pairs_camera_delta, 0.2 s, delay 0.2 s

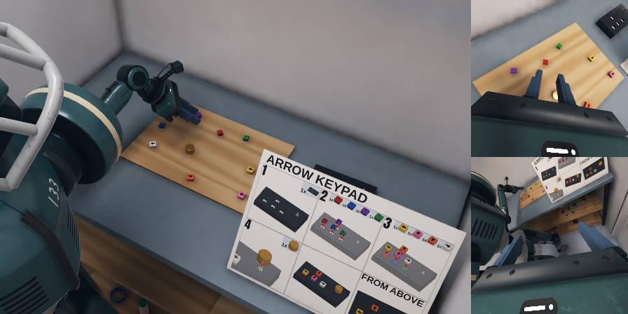R -126 352 587, 18 -22 96, 82 57 -3, 110. L -111 -112 1393, 66 39 64, 22 72 -66, 29. Base. Camera 1852, 2 -68 -73

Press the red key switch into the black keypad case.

L: position x=+31 y=+13 z=+33 rotation rx=+0.0 ry=-1.0 rz=-1.1 | base forward=+0 left=+0 turn_left=+0.0
